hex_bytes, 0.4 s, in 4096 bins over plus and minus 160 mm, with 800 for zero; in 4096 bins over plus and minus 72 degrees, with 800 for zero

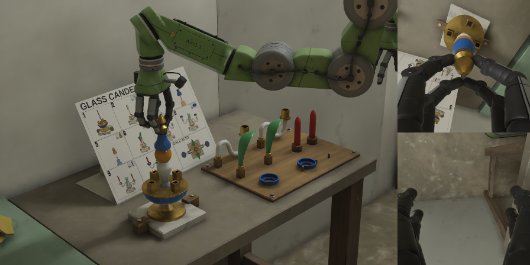R 602 717 2070, 0 100 0, -77 0 -64, 126, tips 18 -74 147, 18 74 147, -18 74 147, -18 -74 147. L -129 644 1525, 0 100 0, -46 0 -89, 22, tips 19 19 147, 18 -19 147, -18 -7 143, -18 6 142. Base. Camera 1692, -1 40 92, 100 3 0

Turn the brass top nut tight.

800800800800800800000800800800800800800800800800800800800856757802804802D7CF0F800800800800800800800800800800800800800800800
